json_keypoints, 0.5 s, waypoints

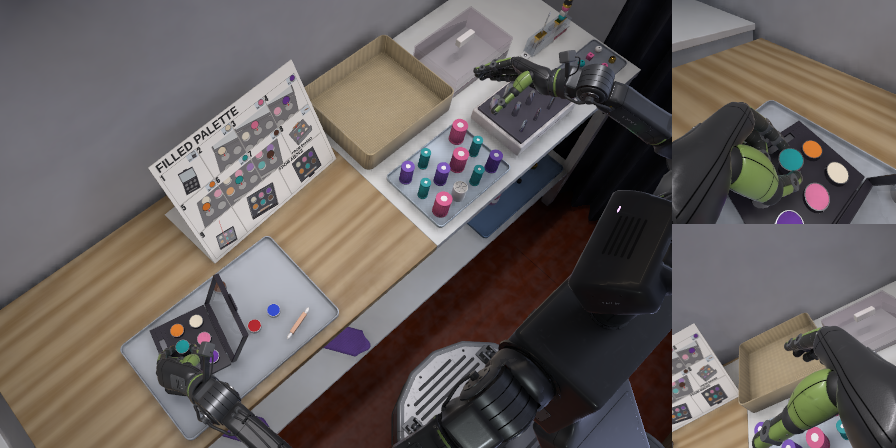R 504 -305 295, 41 75 -52, 86 -51 -7, 96, tips 15 -12 123, 21 106 124, 4 106 125, -13 107 122, -28 104 102. L 567 539 49, 54 -44 -72, -63 -78 0, 15, tips 16 -26 124, 15 -68 125, 7 -44 65, -10 -42 59, -21 -41 53. Base. Camera 72 558 1378, 33 -32 -89, -67 -74 1
{"right": {"points": [455.2, -394.6, 357.4, 454.5, -274.9, 298.8, 553.8, -334.3, 291.1], "thumb": [14.9, -12.0, 123.1], "index": [21.1, 105.6, 124.2], "middle": [3.9, 106.3, 125.3], "ring": [-12.6, 106.7, 121.6], "little": [-28.2, 104.4, 102.2]}, "left": {"points": [502.0, 591.3, 135.0, 556.2, 525.6, 48.8, 577.9, 552.6, 48.8], "thumb": [15.8, -26.3, 124.2], "index": [14.6, -67.7, 125.5], "middle": [6.9, -44.1, 64.9], "ring": [-10.1, -41.9, 58.5], "little": [-21.2, -41.3, 53.2]}, "base": [0.0, 0.0, 0.000]}

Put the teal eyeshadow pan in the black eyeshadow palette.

{"right": {"points": [455.5, -394.7, 357.1, 454.9, -275.0, 298.5, 554.2, -334.4, 290.9]}, "left": {"points": [505.6, 588.3, 115.9, 564.5, 528.4, 29.6, 577.0, 544.0, 29.6], "thumb": [16.3, -31.4, 123.1], "index": [15.4, -61.7, 124.3], "middle": [6.9, -44.1, 65.2], "ring": [-10.2, -41.9, 58.3], "little": [-20.7, -41.3, 53.4]}}
